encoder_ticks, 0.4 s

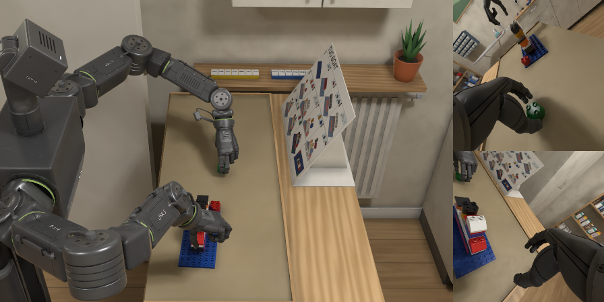R joints 124 46 -127 132 62 -49 74, 450 -108 163, 0 0 -100, 92 39 0, 50, tips 12 7 104, 20 70 106, 5 70 105, -9 34 55, -18 33 50. L joints 89 67 -111 88 130 -54 -79, 484 311 35, 0 0 -100, -16 99 0, 41, tips 13 -12 105, 20 -67 106, 6 -66 106, -8 -34 56, -18 -33 50. Torso joints 723. Base. Camera 471 -1004 1172, 1 77 -64, 100 -1 1
3464,2569,603,3546,2757,1485,2891,50,12,7,104,20,70,106,5,70,105,-9,34,55,-18,33,50,3061,2806,788,3052,3524,1430,1151,41,13,-12,105,20,-67,106,6,-66,106,-8,-34,56,-18,-33,50,723,0,0,2048

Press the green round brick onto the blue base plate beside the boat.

3464,2569,603,3547,2756,1485,2891,50,12,7,104,20,70,106,5,70,105,-9,34,54,-18,33,50,3047,2800,790,3043,3528,1433,1137,27,13,-18,105,20,-58,106,5,-56,106,-8,-34,56,-18,-33,50,723,0,0,2048
